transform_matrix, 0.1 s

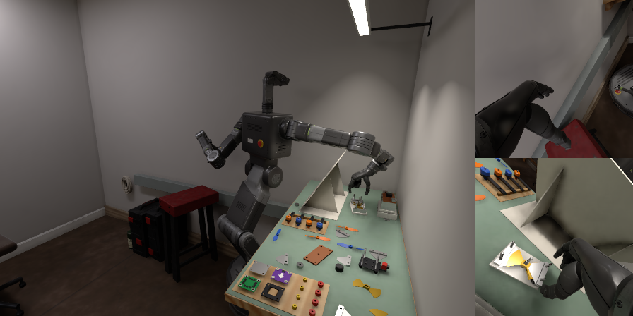R 276 -442 932, 0 0 -100, -63 78 0, 44, tips 15 6 124, 15 86 125, 6 44 74, -9 40 65, -21 39 59. L -100 491 954, 0 0 -100, -100 0 0, 96, tips 15 12 123, 21 -106 124, 4 -106 125, -13 -107 122, -28 -104 102. Base. Camera -978 -1172 1463, 52 81 -25, 84 -54 0
right matrix: -0.776 -0.631 -0.001 0.276 -0.631 0.776 -0.004 -0.442 0.004 -0.003 -1.000 0.932; gripper: 0.044; thumb: 0.015 0.006 0.124; index: 0.015 0.086 0.125; middle: 0.006 0.044 0.074; ring: -0.009 0.040 0.065; little: -0.021 0.039 0.059
left matrix: 0.001 -1.000 0.000 -0.100 -1.000 -0.001 -0.001 0.491 0.001 0.000 -1.000 0.954; gripper: 0.096; thumb: 0.015 0.012 0.123; index: 0.021 -0.106 0.124; middle: 0.004 -0.106 0.125; ring: -0.013 -0.107 0.122; little: -0.028 -0.104 0.102
base: 0.000 0.000 0.000

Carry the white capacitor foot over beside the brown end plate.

right matrix: -0.776 -0.631 -0.003 0.276 -0.631 0.776 -0.004 -0.442 0.005 -0.001 -1.000 0.951; gripper: 0.043; thumb: 0.015 0.007 0.124; ring: -0.010 0.040 0.066; little: -0.021 0.039 0.060
